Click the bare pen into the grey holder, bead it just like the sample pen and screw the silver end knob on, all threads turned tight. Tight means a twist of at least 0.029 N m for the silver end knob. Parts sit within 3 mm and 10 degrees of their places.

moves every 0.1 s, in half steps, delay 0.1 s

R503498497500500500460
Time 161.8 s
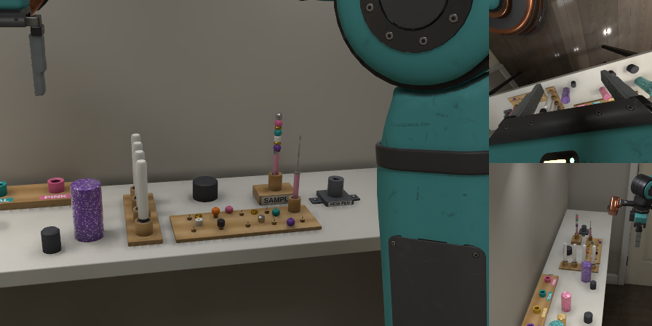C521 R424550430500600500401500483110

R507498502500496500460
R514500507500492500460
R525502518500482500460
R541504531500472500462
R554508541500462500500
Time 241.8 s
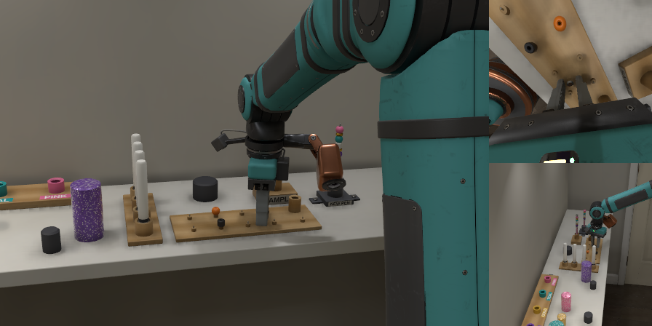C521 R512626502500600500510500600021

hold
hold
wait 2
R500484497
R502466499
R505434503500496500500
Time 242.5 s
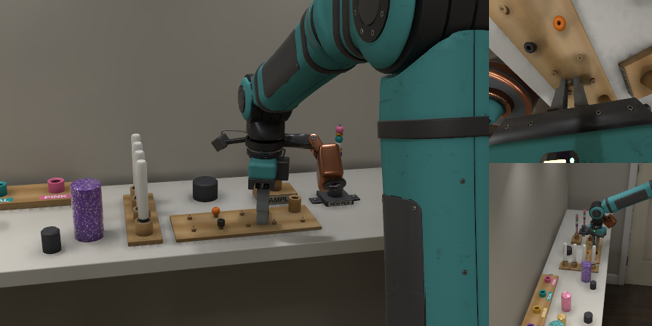C521 R512626503500600500510500600012

R513408510500492500500
R528388521500482500500
R542382532500472500500
R555390545500462500500
R565402553500458500500
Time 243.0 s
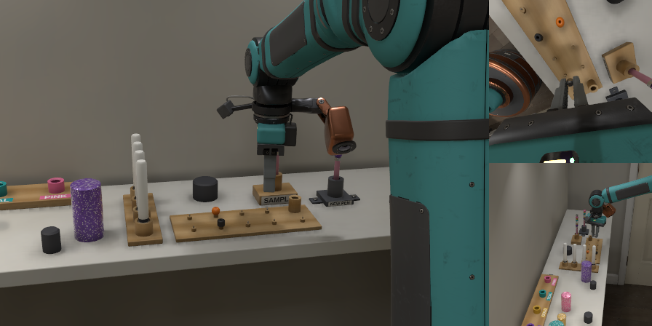C521 R515609506500600500501500600012

R571416558500454500500
R574428558500454500500
R574438558500454500500
R573442557500454500500
R571444558502452499500
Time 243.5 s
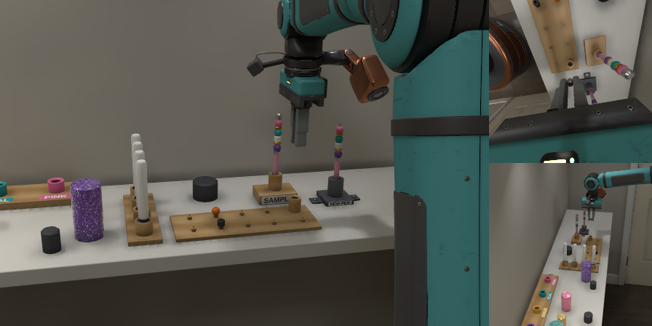C521 R529592517500600499470501595012

R571448558502452499500
R569454555502454499500
R566462552501458502500
R557480544501464502500
R545496536500472500500
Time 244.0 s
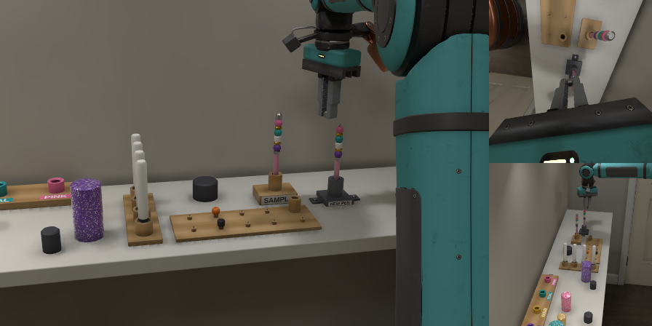C521 R544582529500600500440500580012

R528512521500482500500
R513518510
R504514502502496499500
R500508500
hold
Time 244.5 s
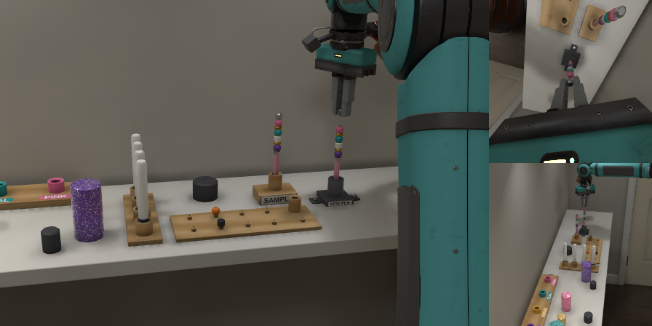C521 R550583534500600500430500571012

hold
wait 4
R497498497
hold
hold
hold
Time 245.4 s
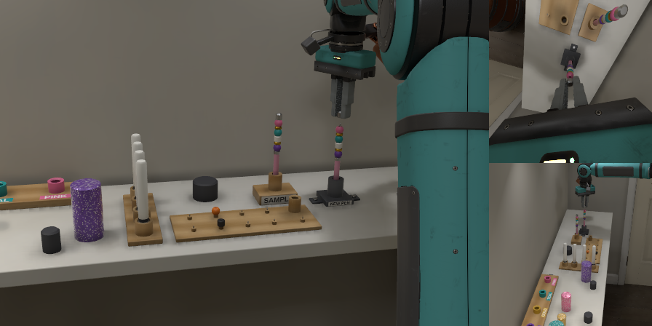C521 R550584534500600500430500571012

R500504497
R500510497
R502516499
R502516499
R500514497
R500510497
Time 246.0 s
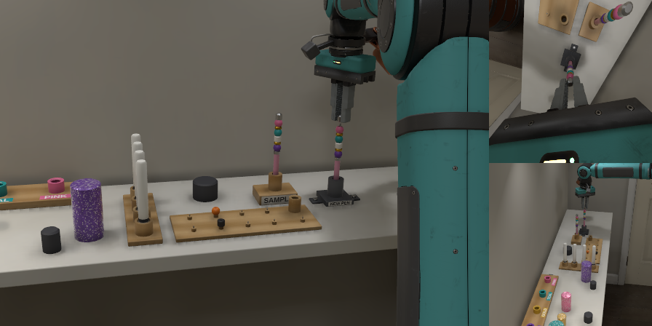C521 R550587534500600500430500571012

R499506498
R499502498
hold
hold
R499500498500540500500
R499500498500578500500
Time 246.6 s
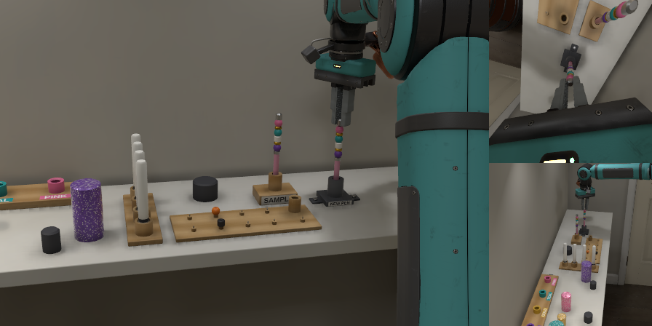C521 R550588534500600500430500571012

R499500498500610500500
R499500498500620500500
R499500498500624500500
R499500498500626500500
R499500498500626500500
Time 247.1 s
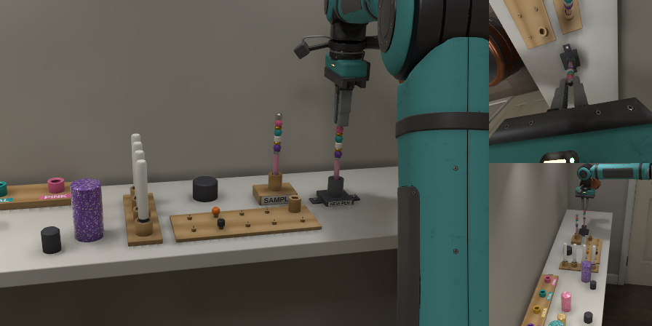C521 R550588534500600500490500600012

R499500498500626500500
R499500498502626499500
R497500500502626499500
R497500500502626499500
R498500501500618500500
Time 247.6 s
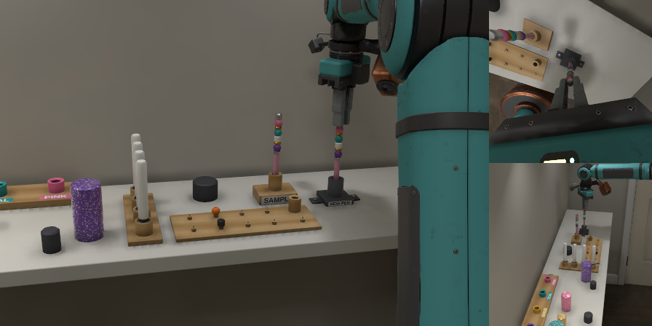C521 R550588534500600500572500570012

R500500500500586500500
hold
hold
hold
hold
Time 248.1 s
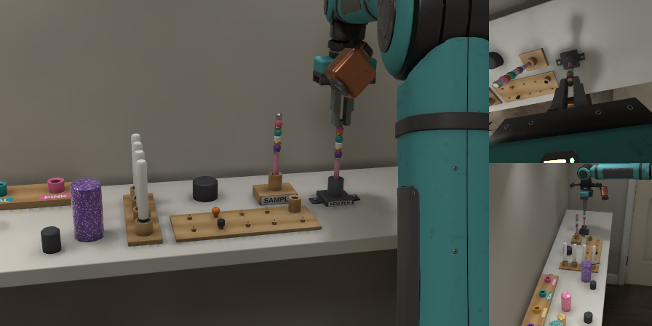C521 R550588534500600499597500522012

hold
R499498498
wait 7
R500498497500500500510
R500498497500500500509
hold
R499496498
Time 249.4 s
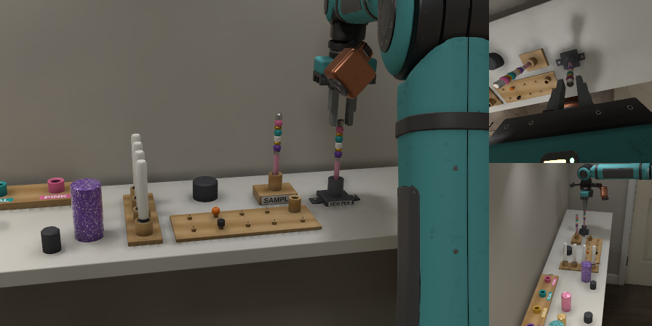C521 R550588534500600499598500522021

R499496498502490499500
R499498498502452499500
R499500498501412502500
R499500498500382500500
R500498500500368500500
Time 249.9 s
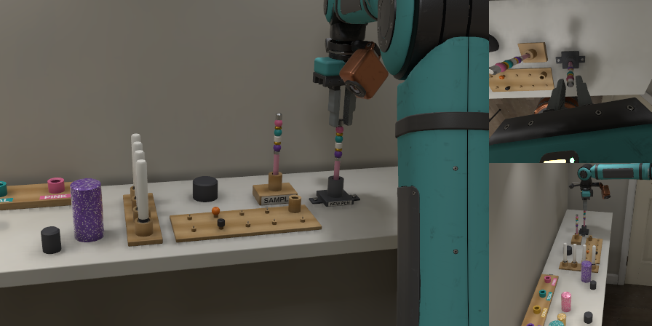C521 R550588534500600500587500549021

R499498498500364500500
R499498498500364500500
R499498498500364500500
R499498498500364500500
R499496498501362502500
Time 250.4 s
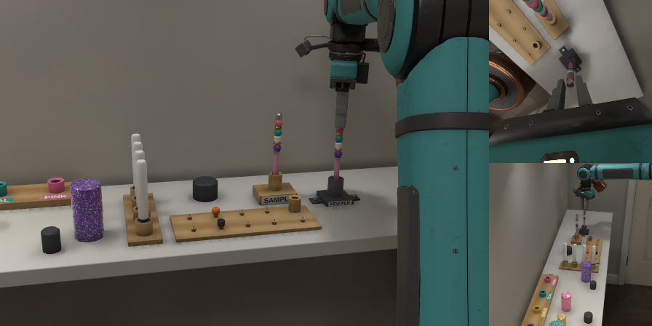C521 R550589534500600499509501600021

R500496497501362502500
R500496497503362500500
R500498497502364499500
R499498498502364499500
R499498498500364500500
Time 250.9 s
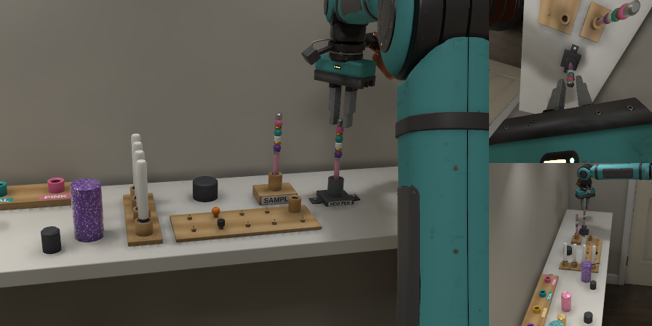C521 R550589534500600500422500563021

R499498498501364502500
R500496497501364502500
R500496497501362502500
R500496497500362500500
R499498498500362500500
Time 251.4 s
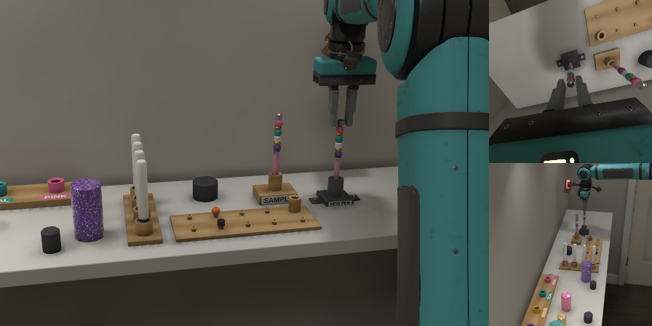C521 R550588534500600500404500471021

R499498498500364500500
R499498498500364500500
R500498497498364501500
R500498497498364501500
R499498498498364501500
